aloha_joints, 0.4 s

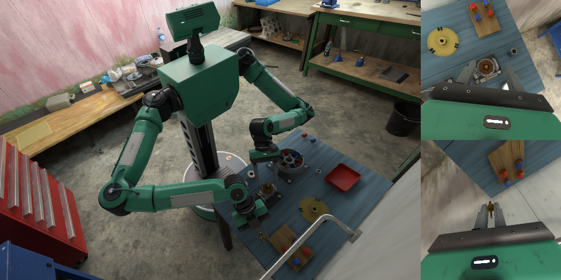R joints 79 50 -85 108 -130 70 -94, 677 -241 148, 58 1 -82, 31 92 23, 14. L joints 56 16 -65 117 -143 93 47, 534 -62 159, 48 -32 -82, -55 -83 0, 64. Torso joints 628. Base. Camera 812 -440 885, -60 34 -72, 60 79 -14
[0.974, 0.274, -1.126, 2.039, -2.502, 1.620, 0.816, 0.58, 1.370, 0.873, -1.492, 1.879, -2.260, 1.216, -1.637, 0.12, 0.628, 0.000, 0.000, 0.000]

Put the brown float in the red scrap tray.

[0.976, 0.286, -1.122, 2.027, -2.506, 1.607, 0.808, 0.58, 1.371, 0.873, -1.492, 1.880, -2.260, 1.216, -1.637, 0.00, 0.628, 0.000, 0.000, 0.000]
